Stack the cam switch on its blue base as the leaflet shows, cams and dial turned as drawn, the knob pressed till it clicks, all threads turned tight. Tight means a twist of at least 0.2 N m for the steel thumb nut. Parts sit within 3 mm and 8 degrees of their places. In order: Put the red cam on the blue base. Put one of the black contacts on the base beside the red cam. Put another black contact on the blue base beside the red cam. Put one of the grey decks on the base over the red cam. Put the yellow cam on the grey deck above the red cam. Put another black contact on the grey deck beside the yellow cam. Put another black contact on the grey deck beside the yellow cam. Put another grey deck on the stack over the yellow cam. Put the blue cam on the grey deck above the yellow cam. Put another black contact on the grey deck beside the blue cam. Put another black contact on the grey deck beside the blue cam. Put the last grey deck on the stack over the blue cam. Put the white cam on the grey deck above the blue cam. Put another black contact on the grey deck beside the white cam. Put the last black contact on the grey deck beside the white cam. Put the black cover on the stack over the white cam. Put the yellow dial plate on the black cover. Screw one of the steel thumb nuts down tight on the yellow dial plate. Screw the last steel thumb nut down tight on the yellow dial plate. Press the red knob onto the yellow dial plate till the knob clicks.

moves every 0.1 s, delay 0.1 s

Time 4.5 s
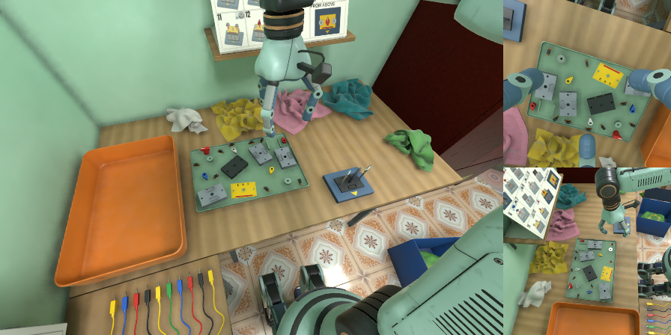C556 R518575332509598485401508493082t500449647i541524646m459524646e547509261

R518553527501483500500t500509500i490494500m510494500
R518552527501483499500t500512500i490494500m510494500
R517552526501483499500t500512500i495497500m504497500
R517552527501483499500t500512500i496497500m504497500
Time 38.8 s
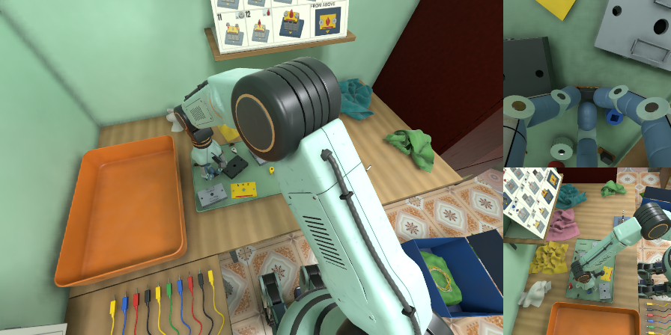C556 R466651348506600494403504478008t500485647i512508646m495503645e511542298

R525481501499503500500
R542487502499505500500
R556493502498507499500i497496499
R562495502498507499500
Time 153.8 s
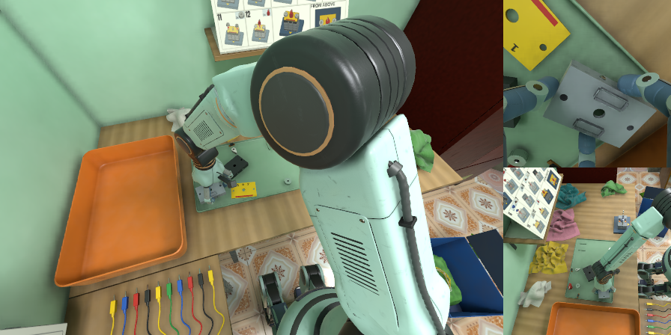C556 R470648330500600500410500457061t500463646i534520646m465520646e518528286

R551484506500502500500
R558485506500502500500
R559485506500503499500
R559485507500503499500
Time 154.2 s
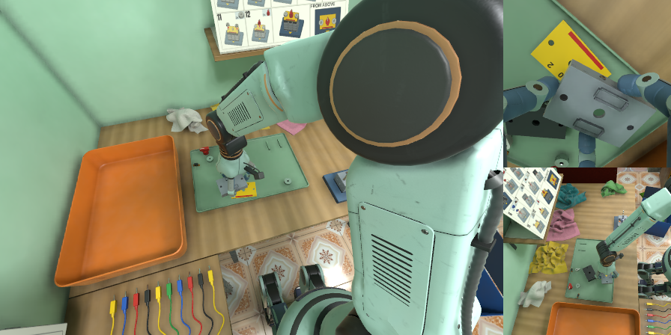C556 R491640332499600500409499459061t500463646i534520646m465520646e531520280

R560485507499503499500i488495497
R559486506499503499500
R560486506500502499500
R560485507500502499500
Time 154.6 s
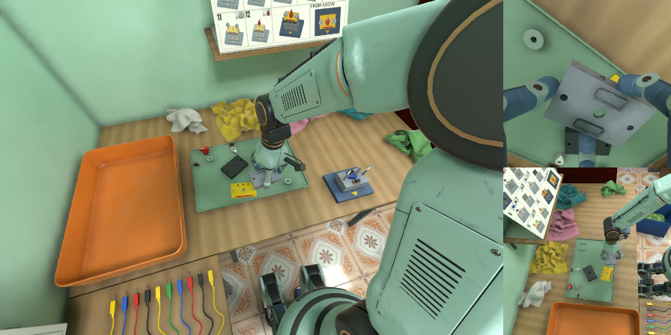C556 R518633334499600499407499464061t500463646i534520646m465520646e542514274

R560485507500503499500
R561485507500503499500
R561486507500503499500
R559486507500503499500
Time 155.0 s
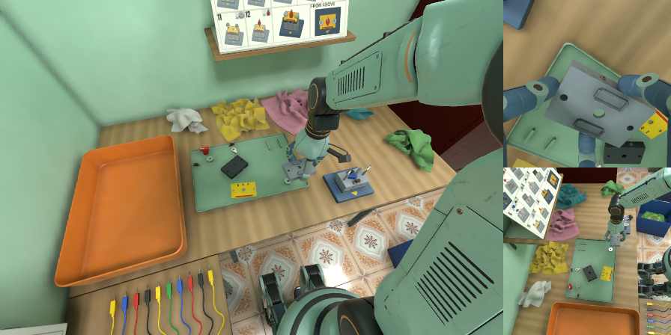C556 R544627337499600499405499467061t500463646i534520646m465520646e549511269

R560485508t500507499m513495497
R558486507500502498500
R553488506499503498500
R538494505499502499500
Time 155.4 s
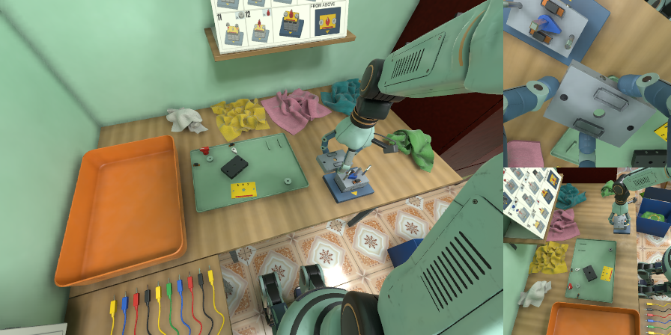C556 R570620340500600500404499471061t500464646i534520646m465520646e553511269

R524500504500501499500
R512501502i487496497
hold
hold
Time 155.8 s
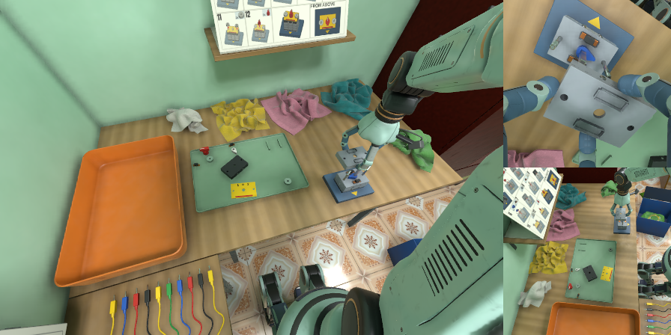C556 R582619341500600499404500473061t500464647i534520646m465521646e556512271

hold
R508505497
R516510495501500500500
R519512494
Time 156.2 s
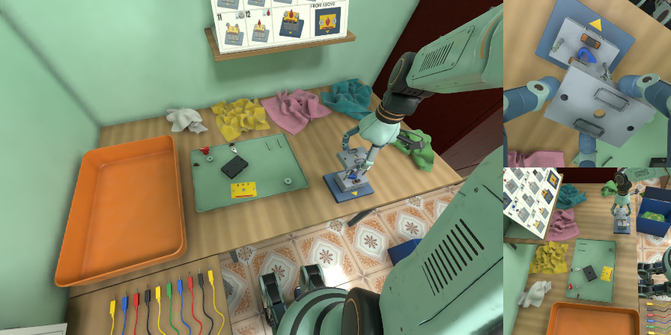C556 R584620340501600499404500473061t500464647i534520646m465521646e557513272

R518511494501500499500
R511510496501500499500
R504510499
R500508500
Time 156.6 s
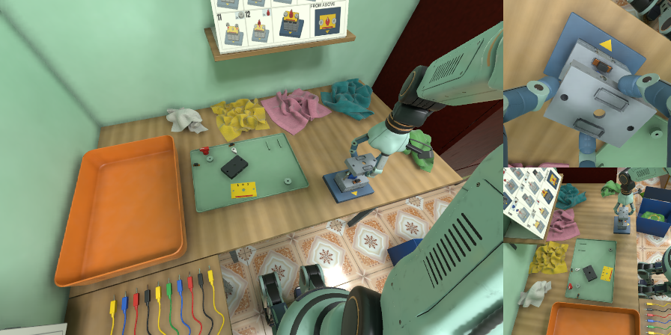C556 R590625338501600500404501473061t500464647i534520646m465521646e559513273

R500506500
R500504500
hold
hold
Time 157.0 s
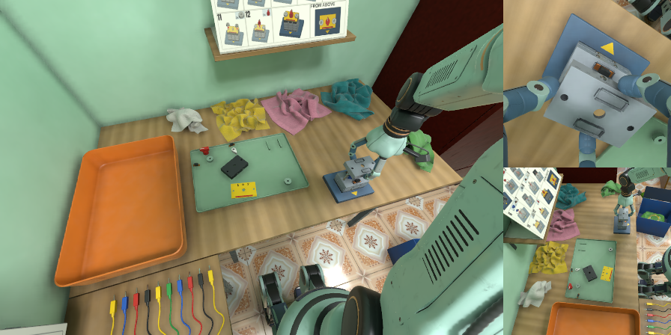C556 R591628338501600501404501473061t500464647i534520646m465521646e559514275

hold
R500509500
R500520500
R500524500
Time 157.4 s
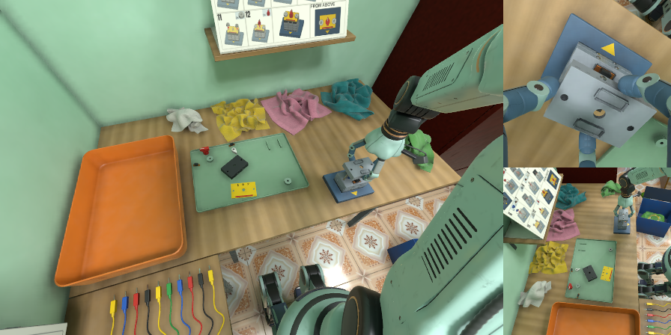C556 R591631338501600501404501473061t500464647i534520646m465521646e560515276

R500523500
R500517500
R500512500
R500506500
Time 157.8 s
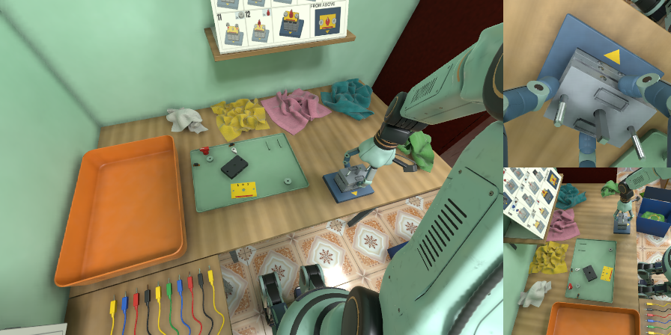C556 R591640338501600501404501473061t500464647i534520646m465521646e562517281

Ri488496498m513496497
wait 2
Rt500503499i493498499m507497499
Rt500499500i499500500m500499500
Rt500497500i502501500m498501500
Rt500496500i503502500m497502500
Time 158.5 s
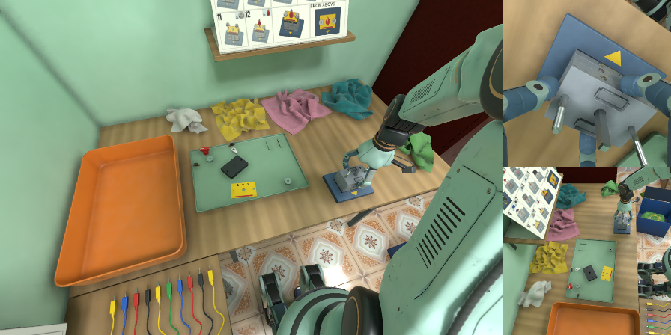C556 R591640338501600501404501473064t500463647i535521647m464521647e562518282

Rt500492500i505503500m495503500
Ri505503500m495502500
Ri502501500m499500500
hold
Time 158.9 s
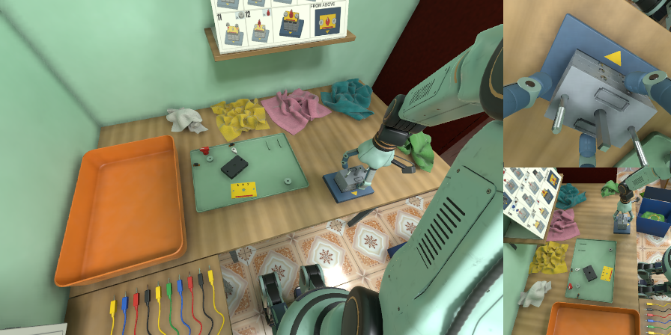C556 R591641338501600501404501473076t500455647i540524647m459524647e562518282

R500495500i499499500
R500486500
R499473500
R497460501500501501500
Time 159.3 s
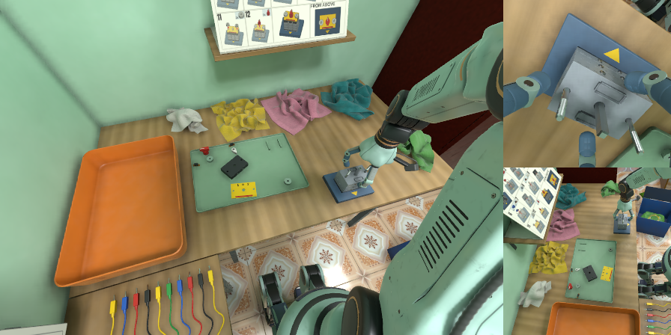C556 R590636338501600501404501473075t500454647i540523647m460523647e561517280

R483467505500508501500t500512500i490494500m510494500
R461489514500520500500
R445507520499527500500t500512500i490494500m510494500
R441512521499529500500t500512500i489494500m511494500
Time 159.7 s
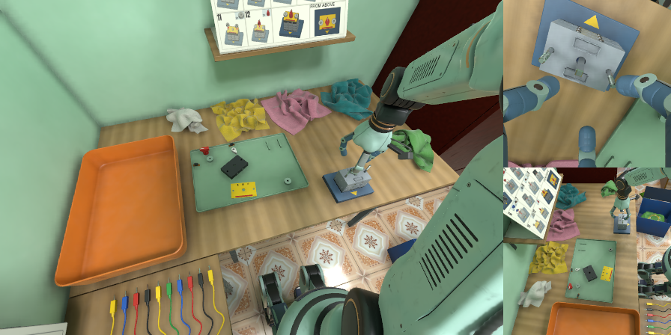C556 R579626343501600501400501493056t500465647i532518647m468518647e557514274

R441513520500529501500t500511500i490494500m511494500
R441513520501529501500t500503499i496498499m504498499
R441513521501529501500t500507498i491495497m509495497
R439514522500529501500t500502499i498499499m502498499
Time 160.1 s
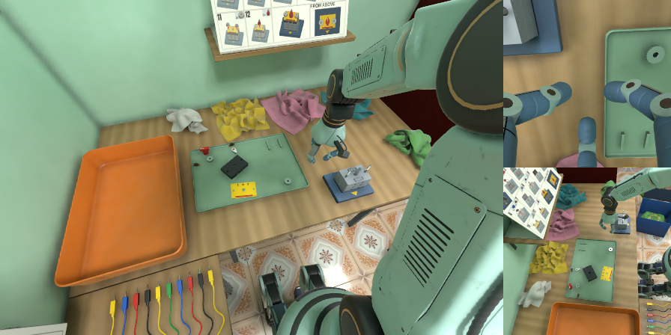C556 R553632352502600500407501536035t500475646i522513646m478513646e551517281

R440514521500529501500t500506499i494496498m506496498
R441514521501529501500t500499501i501500501m499500501
R439514521501530501500t500501500i498499500m502499500
R440513521500530501500t500498501i503502502m497502502
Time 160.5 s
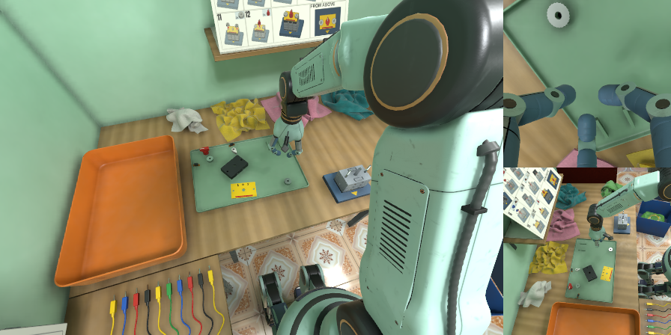C556 R527637361501600500431501573026t500479646i518510645m482510645e543523291

R440514521500530501500i502501501m498501501
R440514521501529501500
R443513521501527501500
R448512519500525501500
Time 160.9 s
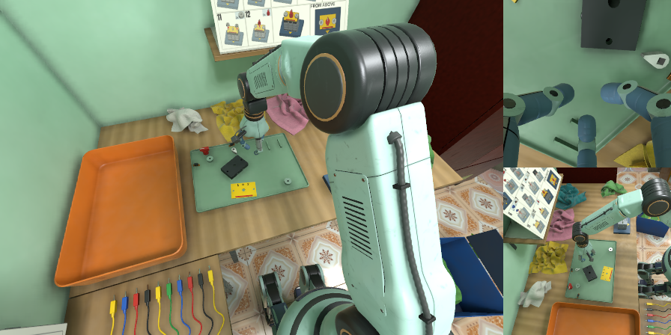C556 R501643370501600500469500595029t500478646i520511646m480511646e531534301

R456511515500522501500
R469508511501516500500
R482504506501509500500
R493502503
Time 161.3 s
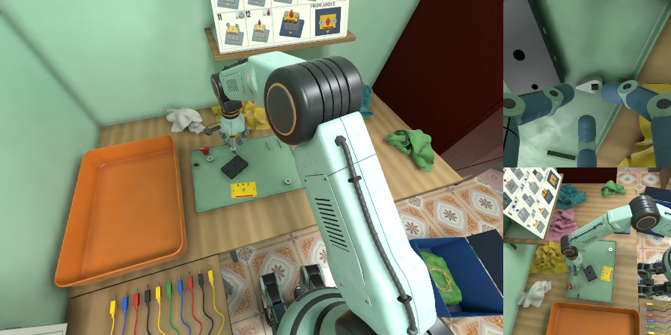C556 R484647376501600500498500600029t500478646i520511646m480511646e521546307

R499501501
hold
hold
R501508501500502501500
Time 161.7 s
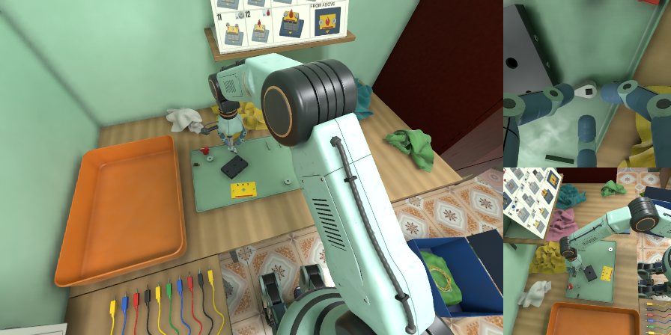C556 R483647376501600500500500600029t500478646i520511646m480511646e520547307

R501516501500504501500
R501518501500503500500
R501515500
R500508500
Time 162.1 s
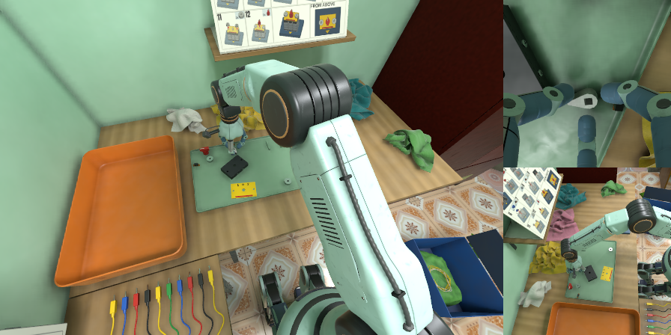C556 R483653377500600500503500600029t500478646i520511646m480511646e520550309

R500503500
hold
Rt500504500i496498500m504498500
hold
Rt500504500m504498500
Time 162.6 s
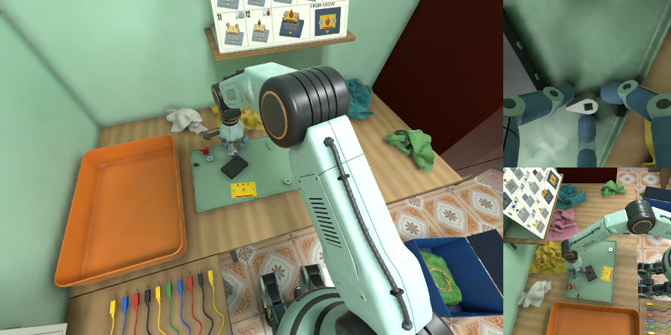C556 R483654377500600500503500600028t500479646i519511646m481511646e519551310

Rt500504500i496498500m504498500
Rt500504500i496498500m504498500
Rt500504500i496498500m504498500
Ri500499500m500499500
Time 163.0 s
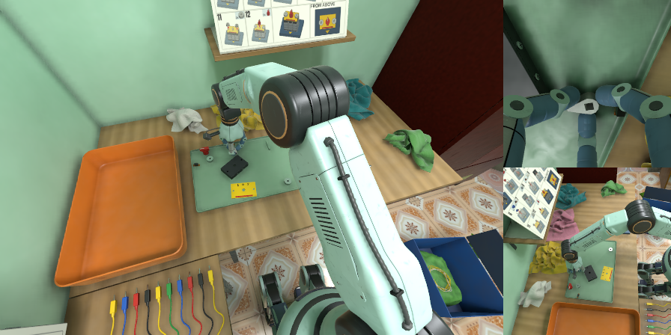C556 R483654377500600500503500600017t500484646i515509647m485509647e519551310

R500500500t500501499i498499499m502499499
hold
hold
hold
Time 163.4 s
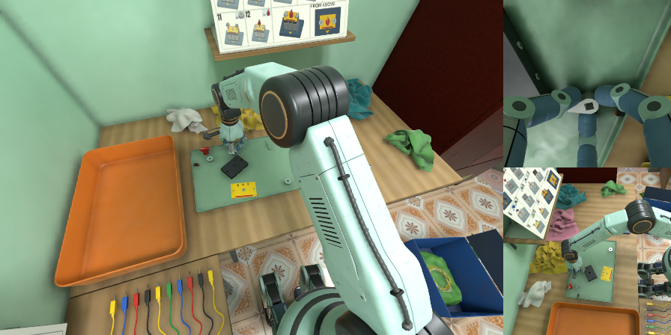C556 R483654377500600500503500600016t500485646i515508647m486508647e519551309

R500492500
R501483499
R508478497500498500500
R519476493500495500500
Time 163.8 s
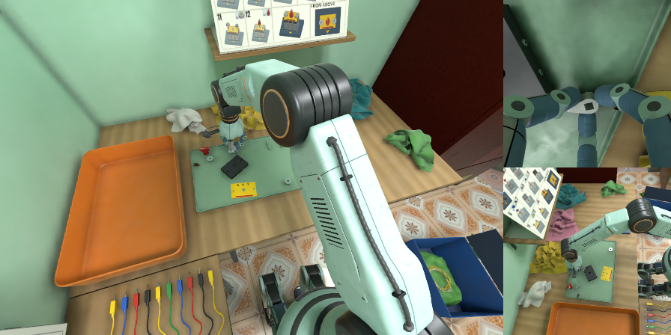C556 R483651377500600500503500600016t500484646i515508647m486508647e520549308

R535480487500490500500
R548485482500485500500
R555487480500483500500
R557487479500483500500m502498499
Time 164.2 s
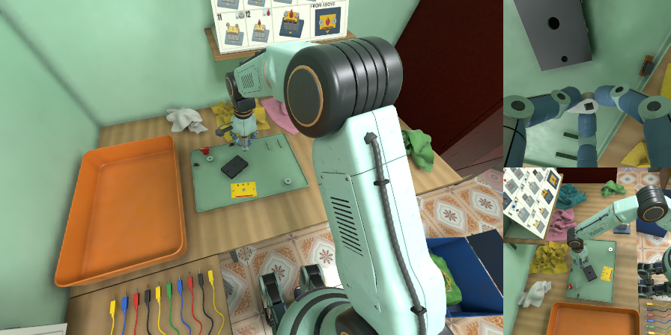C556 R498642371500600501489499599016t500484646i515508647m486508647e528537302

R556487479499483500500
R555488479499483499500
R557488479500482499500m502499499
R557487479500482499500
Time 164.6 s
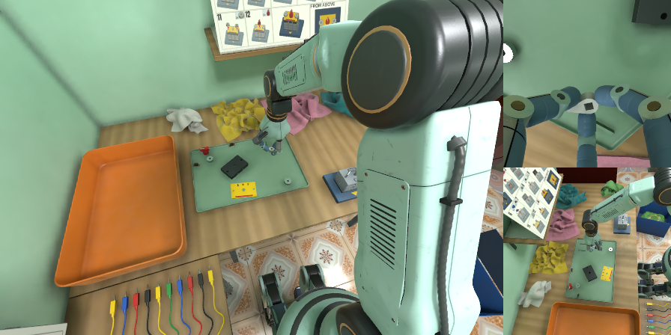C556 R522637362499600501463499593016t500484646i515508647m486508647e540525292

R557487479499482499500
R557487479499483499500
R557487479500483499500
R558487479500482499500
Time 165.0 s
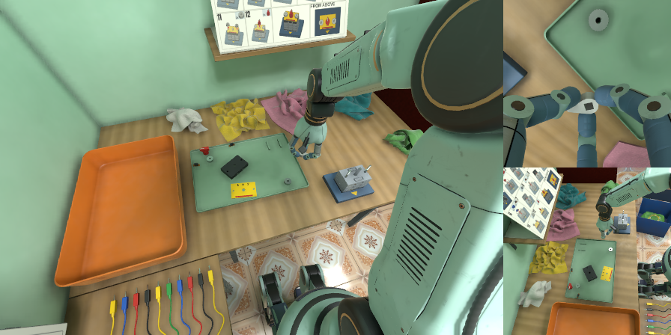C556 R547631352499600501440499580016t500484646i515508647m486508647e549517282

R557487479499482499500
R556488480499483499500
R553489481500484499500
R547490483500486499500
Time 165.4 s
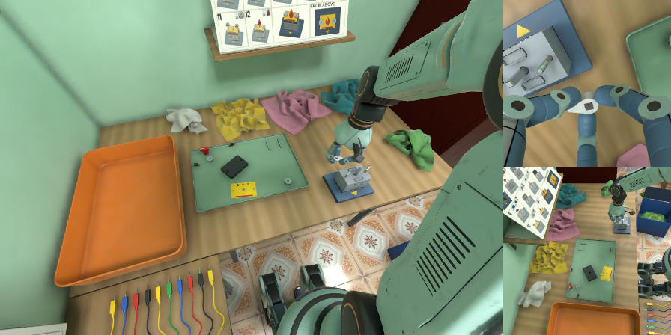C556 R572626343500600501421499561016t500484646i515508647m486508647e555513274

R532499488500490499500
R519507494499494499500
R508507498
hold
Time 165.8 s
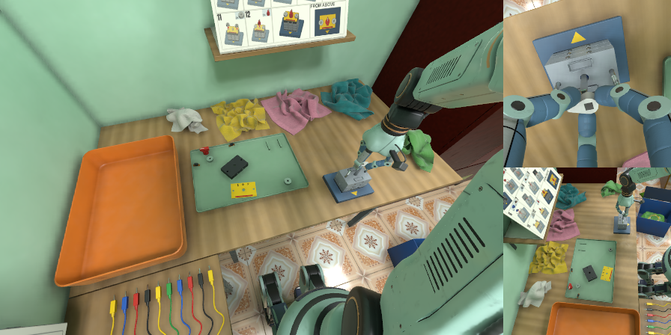C556 R587625337500600501412499548016t500484646i515508647m486508647e558513272

hold
hold
R500503501
R500507501
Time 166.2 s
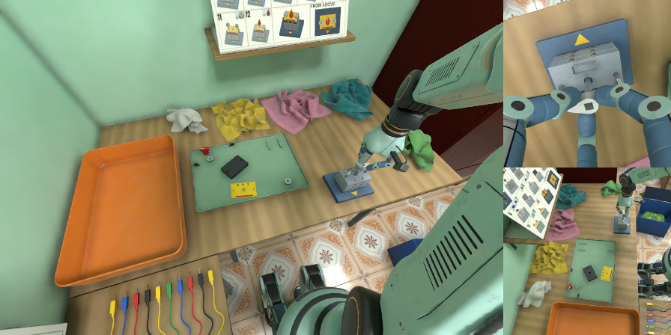C556 R588626337500600500412500547016t500484646i515508647m486508647e558513272

R500508501
R500506501
R500504500
hold
